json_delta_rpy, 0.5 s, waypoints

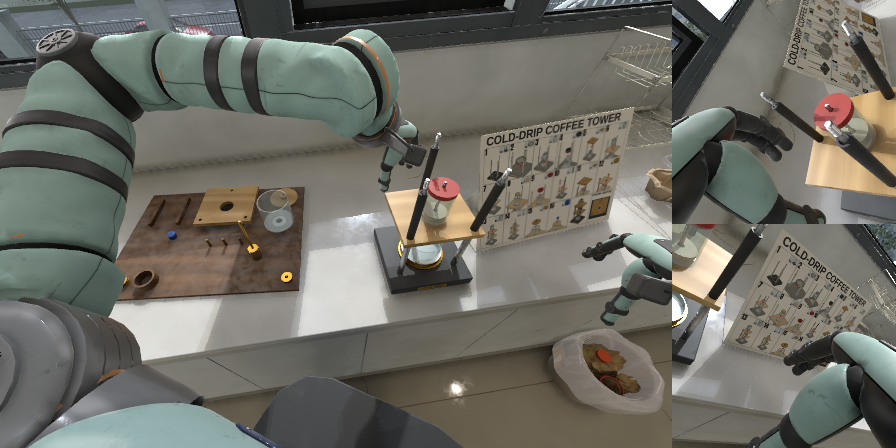R 399 -227 1053, 0 1 -100, 100 0 0, 81, tips 13 -10 103, 18 89 104, 3 90 105. L 467 74 1106, 5 -3 -100, -96 27 -6, 56, tips 13 -5 105, 20 -73 105, 5 -74 105. Base. Head 22 45. Camera 123 29 1384, 58 27 -77, 37 -93 -4

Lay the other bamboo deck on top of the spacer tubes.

{"right": {"position": {"x": -0.4, "y": 1.0, "z": 0.4}, "rotation": {"roll": -0.1, "pitch": 0.0, "yaw": 0.0}, "thumb": {"thumb_x": -0.1, "thumb_y": 0.1, "thumb_z": 0.0}}, "left": {"position": {"x": -1.0, "y": 181.0, "z": -51.0}, "rotation": {"roll": 0.2, "pitch": 1.5, "yaw": 14.9}, "thumb": {"thumb_x": 0.1, "thumb_y": -0.1, "thumb_z": 0.0}, "index": {"index_x": 0.0, "index_y": -0.2, "index_z": 0.0}, "middle": {"middle_x": -0.1, "middle_y": -0.3, "middle_z": 0.2}}}
